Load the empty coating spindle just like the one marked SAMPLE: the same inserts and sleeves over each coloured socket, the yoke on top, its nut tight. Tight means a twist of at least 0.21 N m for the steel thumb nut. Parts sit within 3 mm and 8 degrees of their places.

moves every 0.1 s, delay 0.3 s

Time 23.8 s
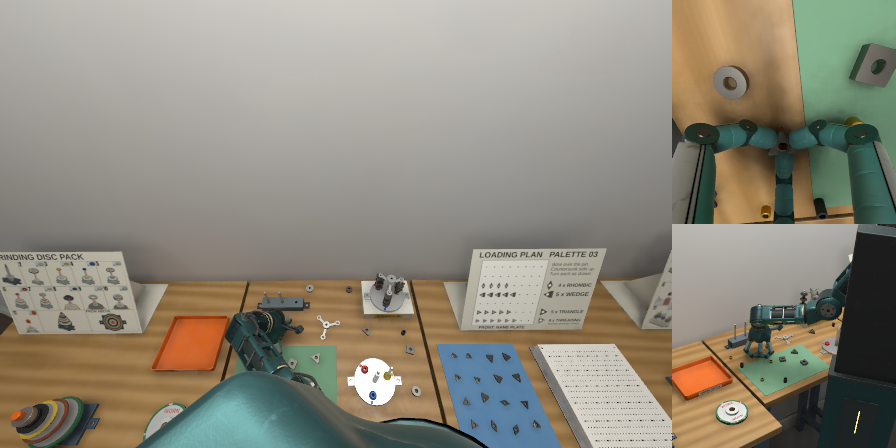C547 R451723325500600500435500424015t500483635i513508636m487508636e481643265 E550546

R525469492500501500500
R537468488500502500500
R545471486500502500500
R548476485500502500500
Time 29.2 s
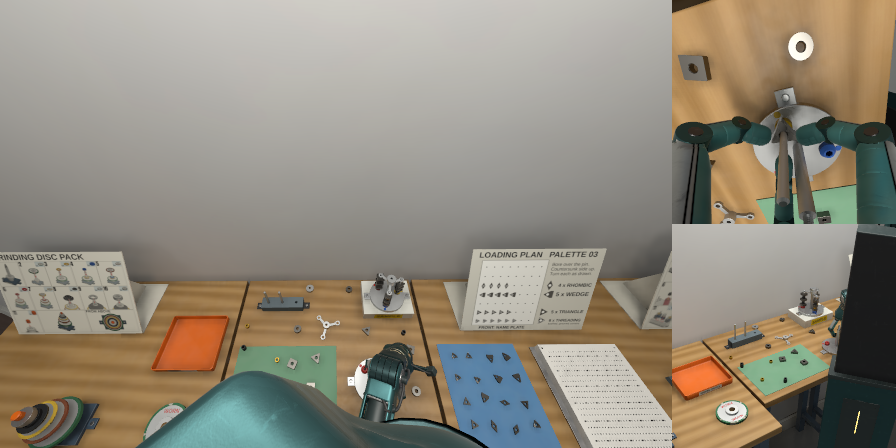C547 R539710294500600500429500429029t500477636i519511636m480511636e502652220 E550546

R465477505500503500500
R454491507500503501500i501500501
R449501507499503501500
R449505507499504501500
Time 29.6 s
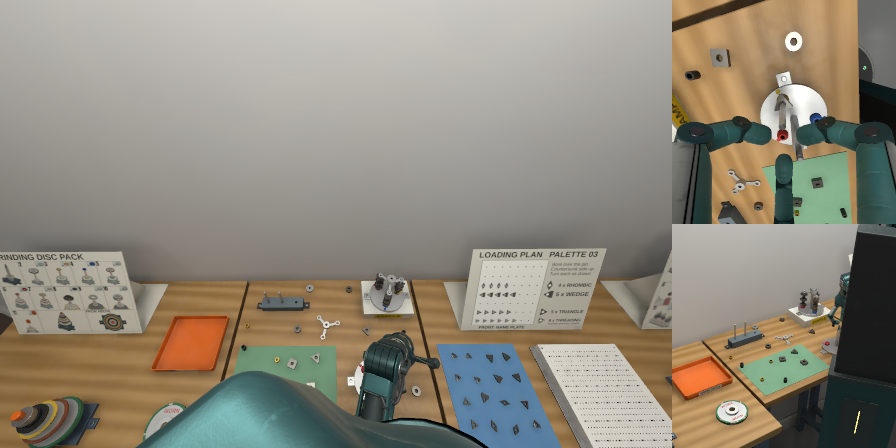C547 R535693295501600500428501431029t500477637i520511636m480511636e504652221 E550546

R450508508500504501500
R450509508500503501500
R450511507499503500500
R450512507499504500500
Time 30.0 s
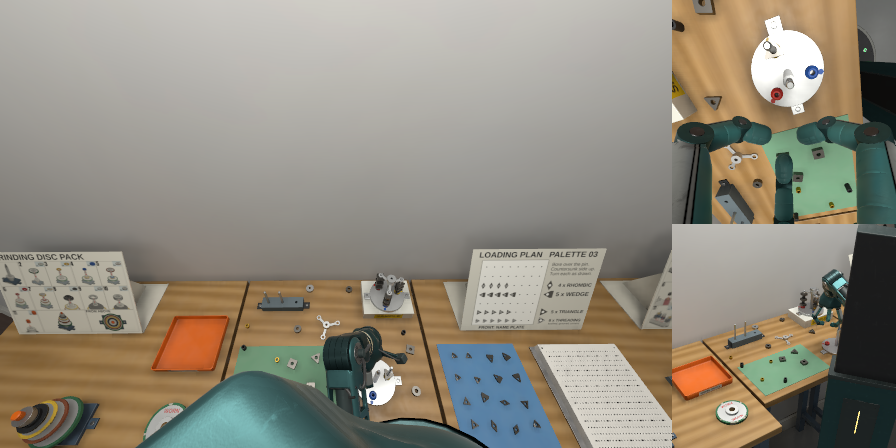C547 R514692298500600500425500434029t500477637i520512637m480511636e510653224 E550546

R450514507500504501500
R451515507500503501500
R452517507500503501500
R452518507500504501500
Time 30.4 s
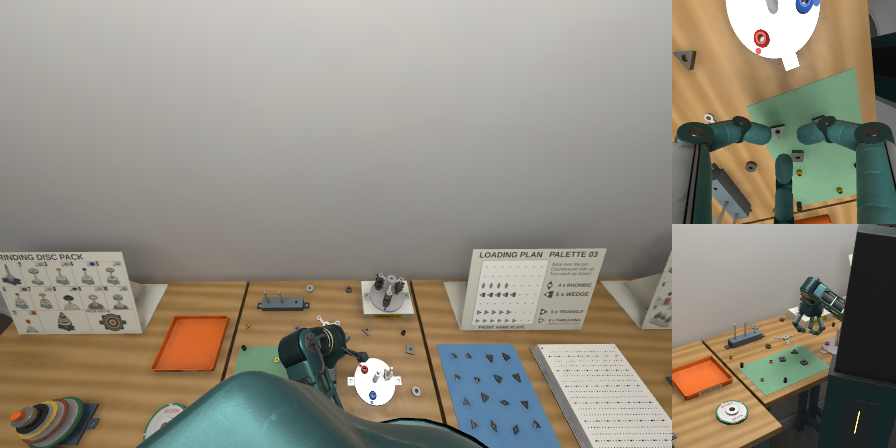C547 R495695301501600500422501438029t500477637i520512637m480511636e508653234 E550546

R453520507500504501500
R456522506499503501500
R462525505499503501500
R471525504500503501500
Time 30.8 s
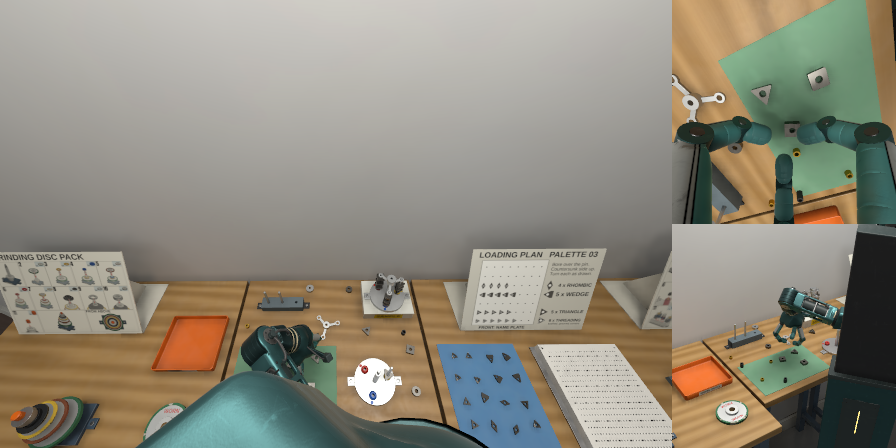C547 R472703305501600501418501443029t500477637i520512637m480511636e500652245 E550546

R483521502
R493515501
R499508500
hold
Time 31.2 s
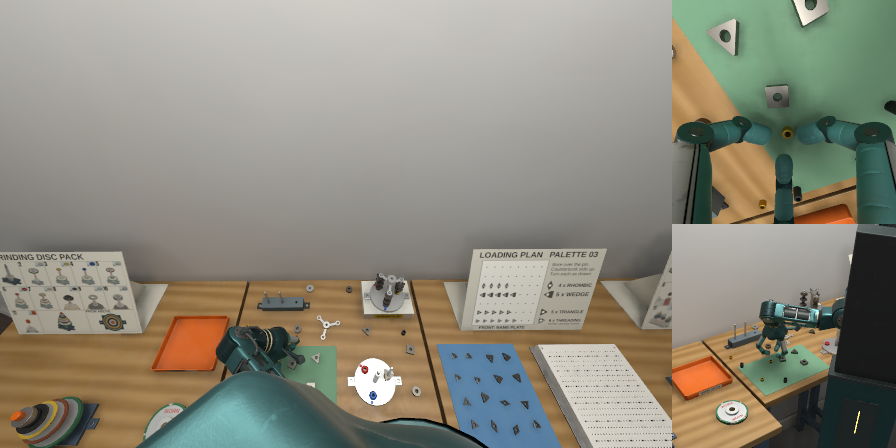C547 R456714308501600500415500447029t500477637i520512637m480511636e488649254 E550546

hold
R500500500
R500501500t500503500i497498500m502499501
R500507500t500505500i495497500m504498501
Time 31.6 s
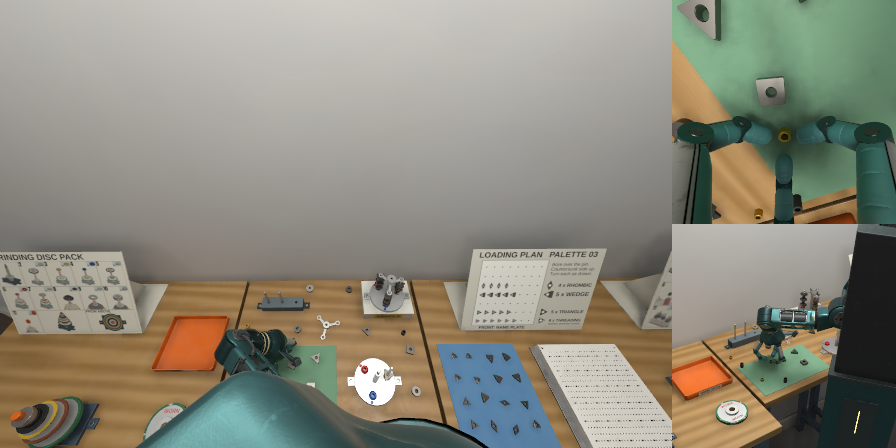C547 R454718308500600500415500447029t500477637i520512637m480511636e486648255 E550546

R500512500t500505500m504498500
R500510500t500504500i495497500m505497500
Rt500504500i495497500m505497500
R500501500t500504500i495497500m505497500
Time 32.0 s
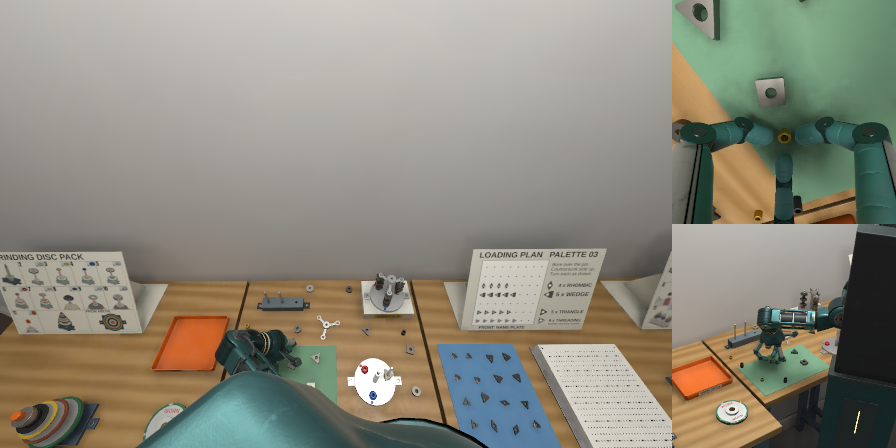C547 R454719308500600500415500447025t500480637i518510637m482511637e486648255 E550546

Rt500504500i495497500m505497500
Rt500505500i499500500m502499500
Rt500501499i497498498m502499498
Rt500502496i495497495m505497495
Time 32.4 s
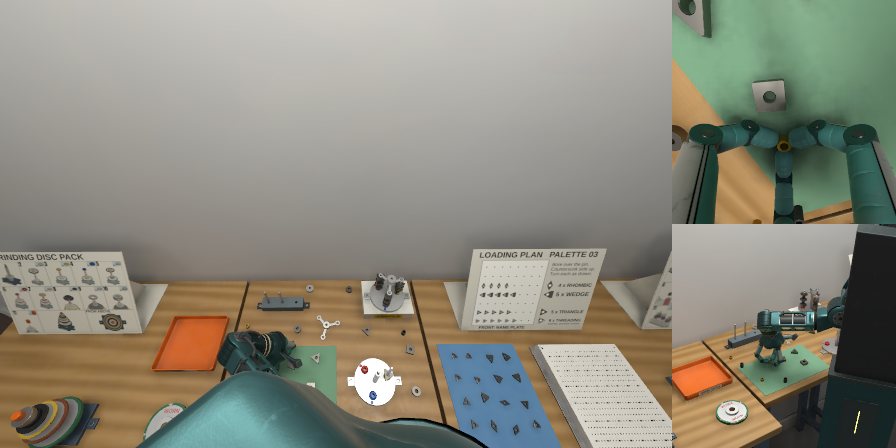C547 R454722308500600500415500447012t500485637i512507637m487507637e486648255 E550546

Rt500504495i492495493m508496493
Rt500504497i493496495m507496495
hold
hold
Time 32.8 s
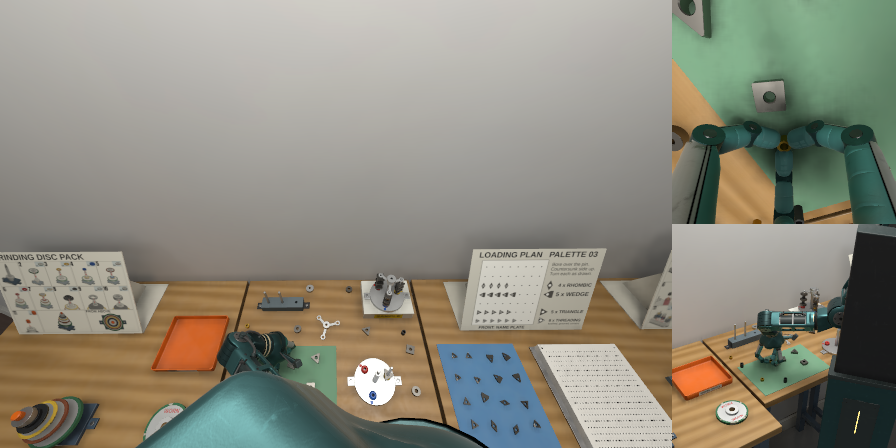C547 R454722308500600500415500447010t500486636i511506637m488507637e486648255 E550546

R500496500
R501491500
R505485499500501500500
R512480498
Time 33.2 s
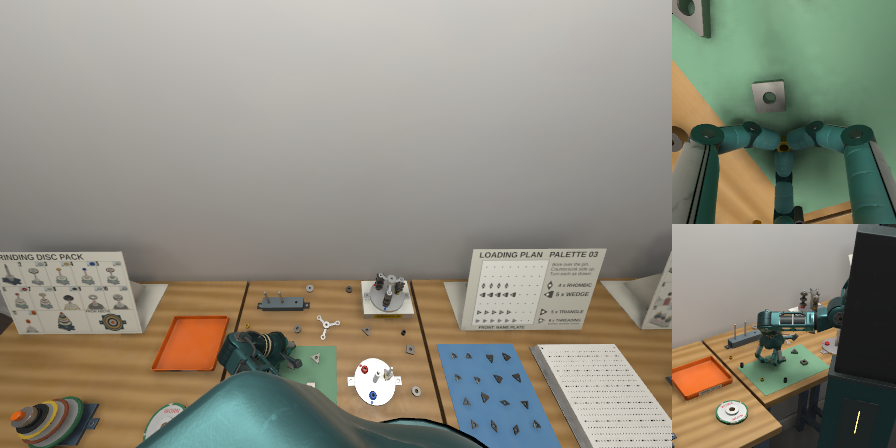C547 R454722308500600500415500447009t500487635i511506636m489506636e486648255 E550546

R525475497
R538474495
R545476493500501500500
R548478493
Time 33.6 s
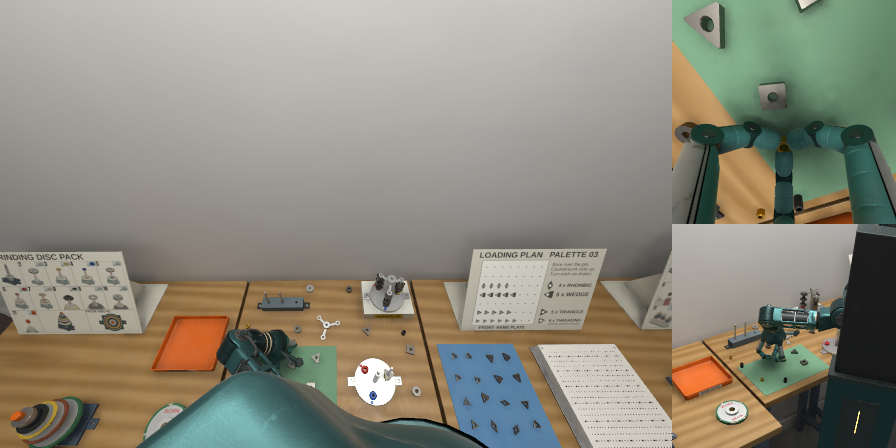C547 R456716308500600500415500448009t500487635i511506636m489506636e489649253 E550546

R549481493
R549483493500501499500
R549484493
R550485493500501499500
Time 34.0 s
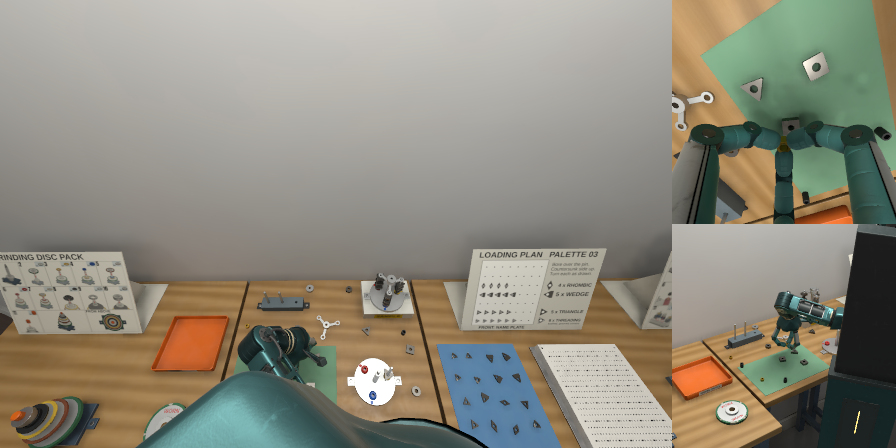C547 R474705305499600500414499449009t500487635i511506636m489506636e500652244 E550546

R550487493
R550487493500501499500
R550488494
R551489494500501499500
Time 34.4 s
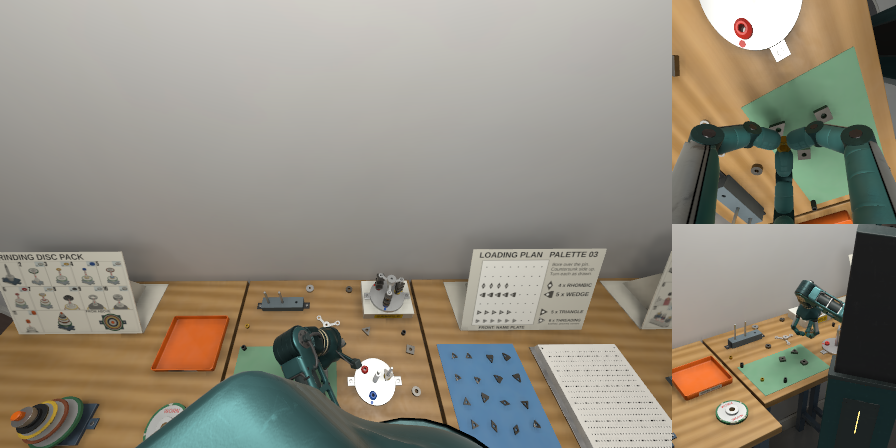C547 R495698301499600500414500450009t500487635i511506636m489506636e509653234 E550546

R551490493
R550492493
R545495494500501499500
R538497496
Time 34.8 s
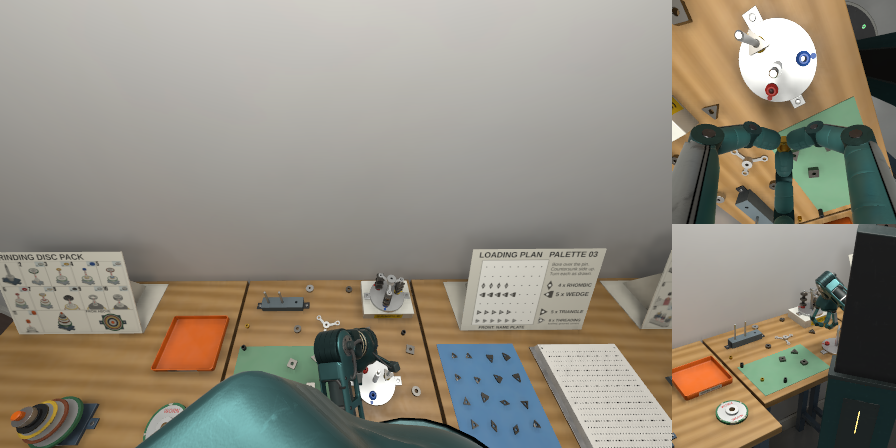C547 R517693298499600500413499451009t500487635i511506636m489506636e509653226 E550546

R525502498
R512506499
R504505499
hold
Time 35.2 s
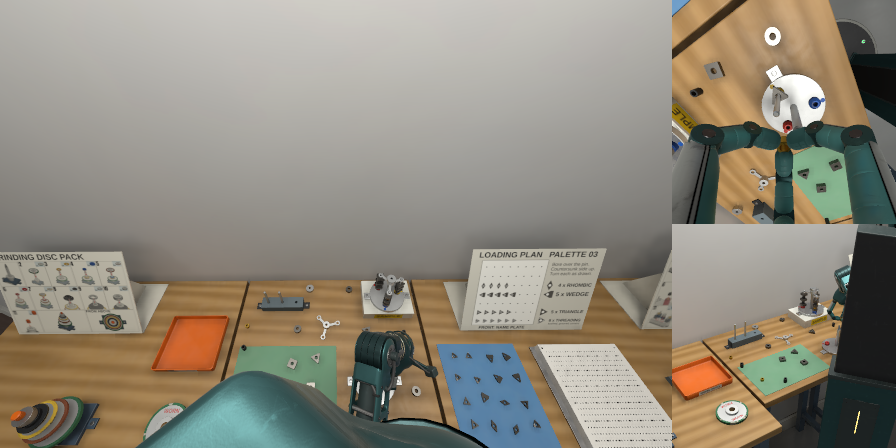C547 R536690294499600500412499452009t500487635i511506636m489506636e506653225 E550546

hold
hold
R500507501500500501500
R500514501499500503500
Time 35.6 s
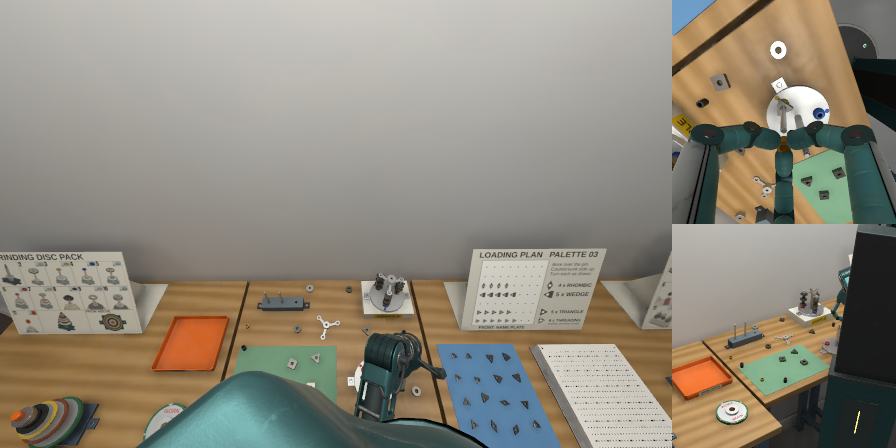C547 R539692294500600500412500452009t500487635i511506636m489506636e505653225 E550546

R500516500
R500513500
R500514500
R500517500
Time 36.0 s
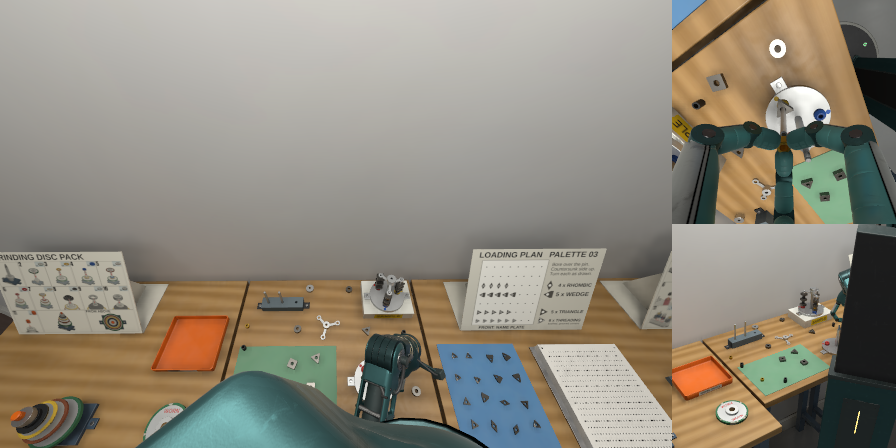C547 R539695294498600499412498452009t500487635i511506636m489506636e505653225 E550546

R500523500
R500527500
R500524500
R500519500
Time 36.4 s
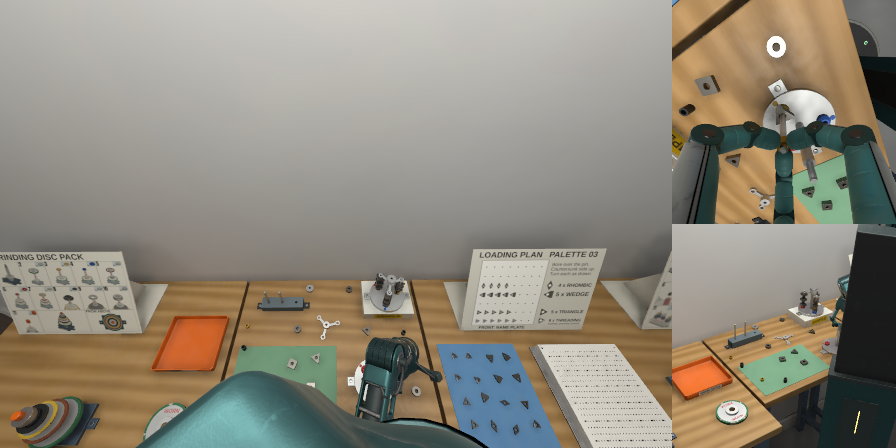C547 R539701294497600499412497452009t500487635i511506636m489506636e505653224 E550546

R500513500
R500508499
R500504500
hold
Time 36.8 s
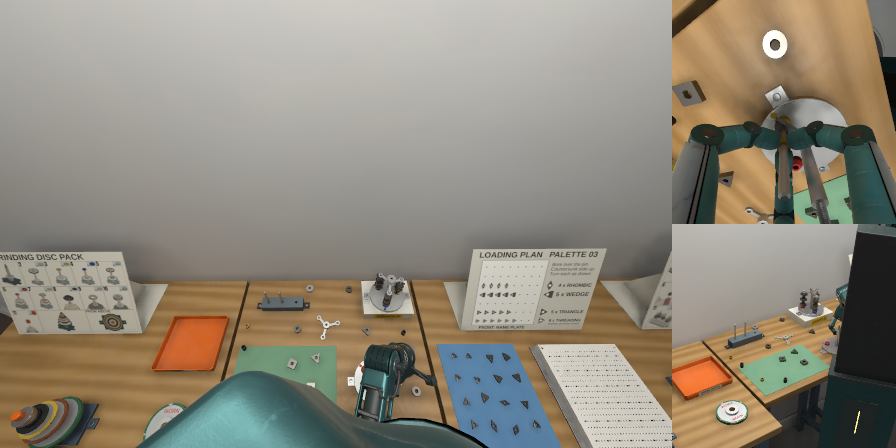C547 R539712294497600499413497452009t500487635i511506636m489506636e504653224 E550546

hold
hold
hold
Rt500502499i494497496m506497496
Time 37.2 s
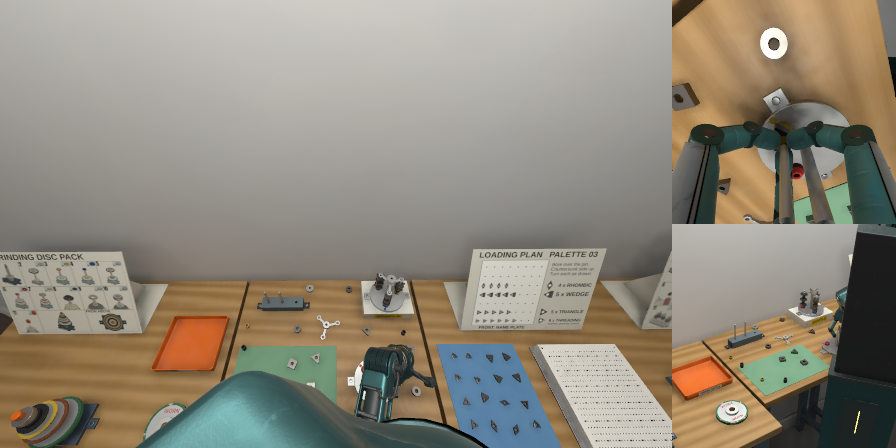C547 R539714294498600499412497452009t500487635i511506636m489506636e504653224 E550546

R500501500t500501500i498499499m502499499
Rt500499500i501500500m499500500
hold
Rt500498500i501501500m499501500
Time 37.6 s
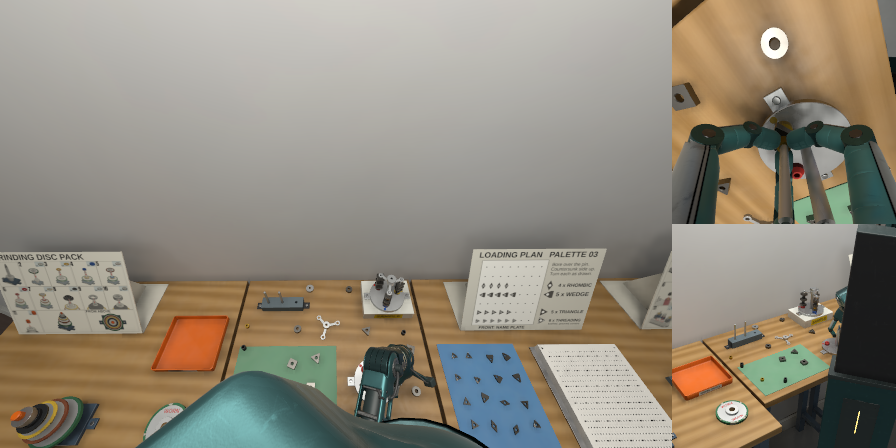C547 R539714294498600499412497452009t500487635i511506636m489506636e504653223 E550546

R500497500t500497500i502501500m498501500
R500489499501500499500t500495500i506503500m495503500
R500480499501500498500t500490501i510506500m491505500
R500467499t500490501i510506500m491505500
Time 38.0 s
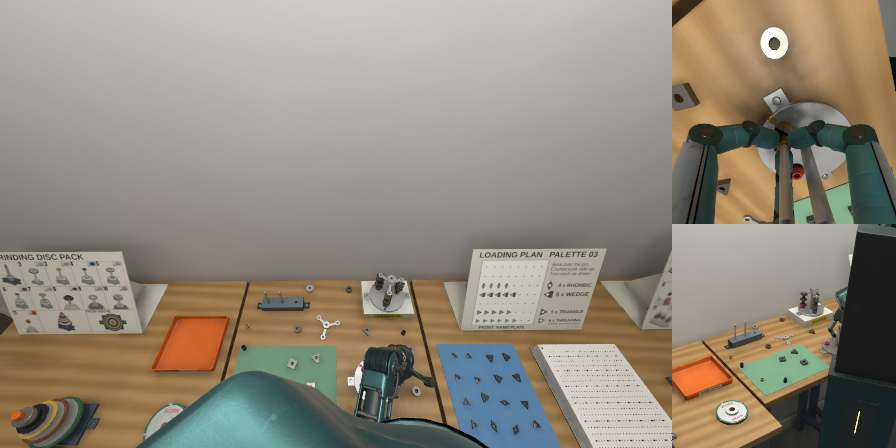C547 R539714294498600499412497452012t500485636i512507636m487507636e504653224 E550546

R499458501500499499500
R493458502500494500500t500497500
R484465504499489500500
R474480507499485500500
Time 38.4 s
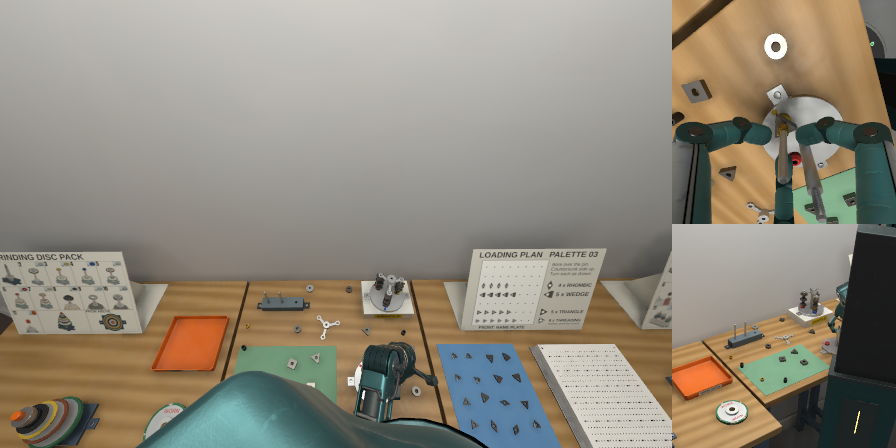C547 R539706294500600500412500452031t500475637i521512636m480512636e504652222 E550546

R465494509500483500500
R462503509500482501500
R462507509500482501500
R462511509500482501500
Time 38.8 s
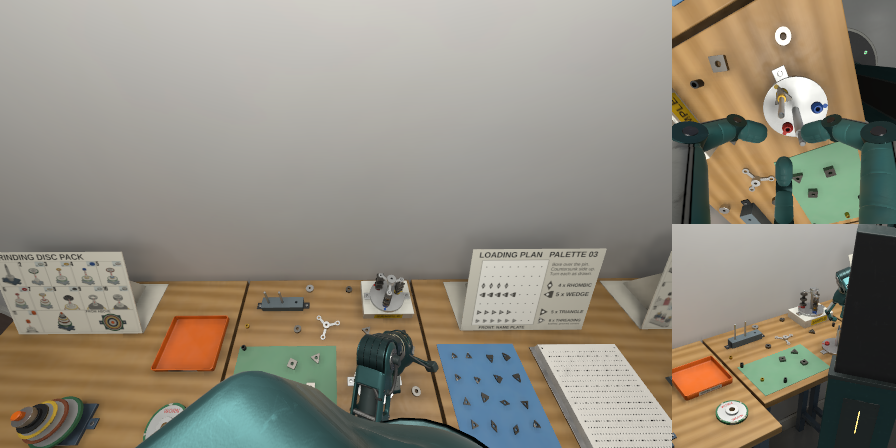C547 R533691296500600500420500440038t500472637i524514636m477513636e506653223 E550546

R462513509500482501500
R464515509500483501500
R465517509500483501500
R465519509500482501500
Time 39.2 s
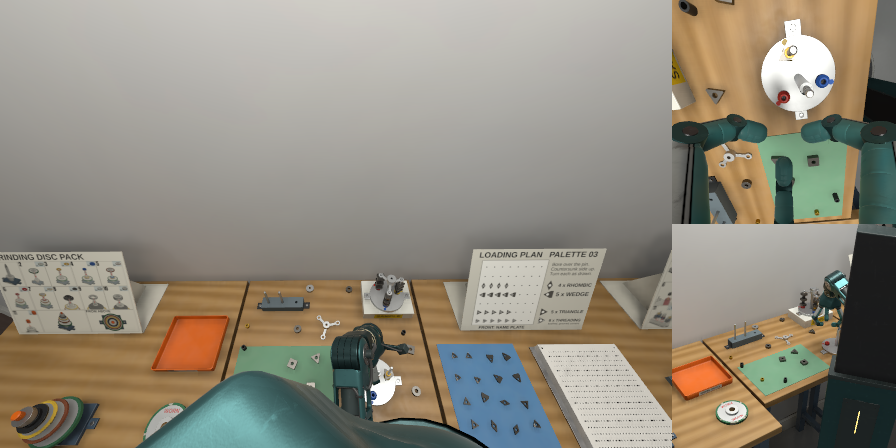C547 R517694300501600500439500421038t500472637i524514636m477513636e509652222 E550546

R466520509501482501500
R467522508501482501500
R469524507500482501500
R474526506500483501500
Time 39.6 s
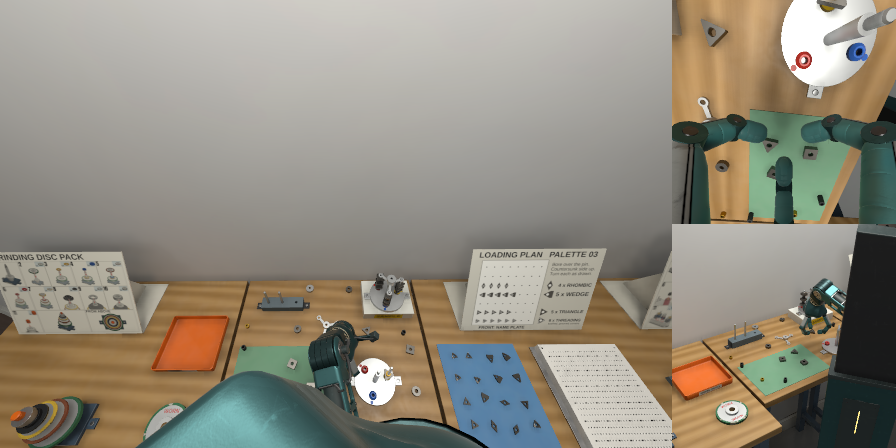C547 R501701304501600499462500407038t500472637i524514636m477513636e511653225 E550546

R480527505500485501500
R488523504501489501500
R495516501501493501500
R499508500
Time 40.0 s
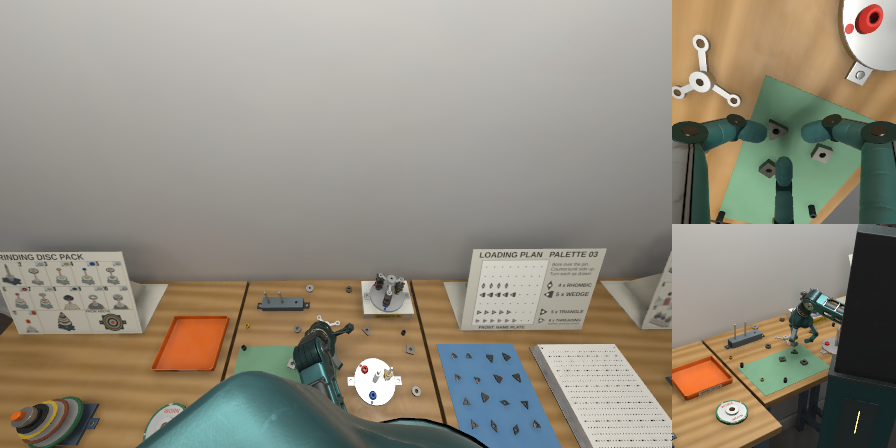C547 R488711308500600499488500401038t500472637i524514636m477513636e510653229 E550546

R500503500500499500500
hold
hold
R500507499t500505500i498499500m502499500
